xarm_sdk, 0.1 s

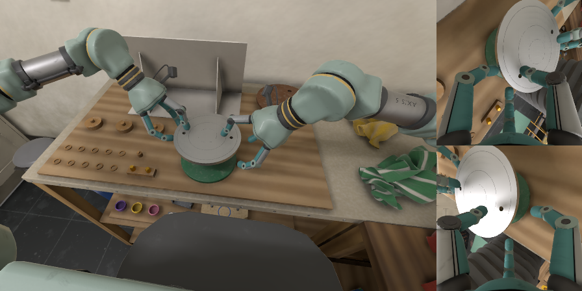R 422 0 980, 15 55 -82, -20 -80 -57, 83, tips 0 -50 146, 43 25 146, -43 25 146. L 456 173 981, -10 -57 -81, -14 -80 58, 44, tips 0 29 147, 26 -15 147, -27 -16 146. Base. Head 8 50. Camera 102 12 1356, 63 9 -77, 14 -99 0
right.set_servo_cartesian([422.1, -0.4, 979.5, -145.4, -0.5, -14.2])
right.set_gripper_position(499)
right.move_thumb(0.0, -50.2, 146.4)
right.move_index(42.7, 24.8, 146.1)
right.move_middle(-43.0, 24.7, 146.4)
left.set_servo_cartesian([456.5, 173.4, 981.0, 144.3, -0.1, -9.9])
left.set_gripper_position(265)
left.move_thumb(0.0, 29.4, 146.6)
left.move_index(26.1, -15.0, 146.7)
left.move_middle(-26.9, -15.6, 146.4)
base.move(0.0, 0.0, 0.0)
head.move(8.0, 50.1)

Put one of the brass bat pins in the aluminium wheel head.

right.set_servo_cartesian([454.1, -30.5, 997.8, -144.5, 1.7, -18.3])
right.set_gripper_position(505)
right.move_thumb(0.0, -50.5, 146.4)
right.move_index(42.6, 24.7, 146.1)
right.move_middle(-43.6, 25.0, 146.4)
left.set_servo_cartesian([441.7, 189.9, 1000.4, 150.3, 0.3, -9.1])
left.set_gripper_position(158)
left.move_thumb(0.0, 21.2, 145.6)
left.move_index(18.0, -10.4, 145.2)
left.move_middle(-18.3, -10.5, 145.4)
base.move(0.0, -0.1, 0.0)
